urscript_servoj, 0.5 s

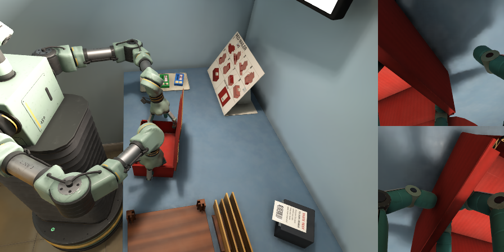R joints 92 30 -95 91 -117 101 123, 526 -132 39, -4 5 -100, 6 100 5, 7, tips 0 -14 132, 7 8 132, -5 8 132. L joints 88 30 -87 99 -135 105 128, 550 121 57, 20 -2 -98, -4 100 -3, 88, tips 0 51 147, 50 -23 147, -44 -25 147. Torso joints 287. Base. Camera 651 -631 870, 1 67 -74, 100 4 5
servoj([1.6010, 0.5198, -1.6660, 1.5935, -2.0363, 1.7673, 2.1490]) # right
rq_move(242) # right
set_thumb([0.000, -0.014, 0.132]) # right
set_index([0.007, 0.008, 0.132]) # right
set_middle([-0.005, 0.008, 0.132]) # right
servoj([1.5339, 0.5271, -1.5186, 1.7318, -2.3595, 1.8360, 2.2393]) # left
rq_move(97) # left
set_thumb([0.000, 0.051, 0.147]) # left
set_index([0.050, -0.023, 0.147]) # left
set_middle([-0.044, -0.025, 0.147]) # left
set_torso([0.287])
set_base([0.000, 0.000, 0.0000])

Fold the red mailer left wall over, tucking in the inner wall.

servoj([1.5972, 0.5270, -1.6681, 1.5957, -2.0389, 1.7661, 2.1496]) # right
rq_move(255) # right
set_thumb([0.000, -0.013, 0.131]) # right
set_index([0.005, 0.004, 0.130]) # right
set_middle([-0.004, 0.000, 0.130]) # right
servoj([1.5553, 0.5603, -1.5642, 1.8949, -2.5005, 1.7819, 2.2329]) # left
rq_move(130) # left
set_index([0.043, -0.018, 0.145]) # left
set_middle([-0.042, -0.015, 0.145]) # left
